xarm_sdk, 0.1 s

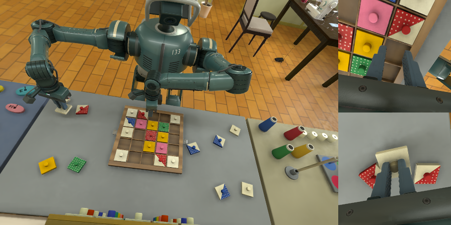R 361 -410 61, 0 -1 -100, -16 -99 1, 13. L 323 -15 66, 0 0 -100, -99 -12 0, 28. Base. Camera 766 7 704, -58 9 -81, -7 98 16
right.set_servo_cartesian([361.5, -410.1, 61.1, 179.3, -0.4, -9.1])
right.set_gripper_position(101)
left.set_servo_cartesian([322.7, -15.1, 66.4, 180.0, 0.1, -83.1])
left.set_gripper_position(217)
base.move(0.0, 0.0, 0.0)

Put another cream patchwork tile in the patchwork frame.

right.set_servo_cartesian([355.5, -359.6, 64.0, 179.4, -0.2, -8.1])
right.set_gripper_position(1)
left.set_servo_cartesian([332.8, 30.0, 69.8, 180.0, 0.1, -75.9])
base.move(-0.1, 0.0, 0.0)
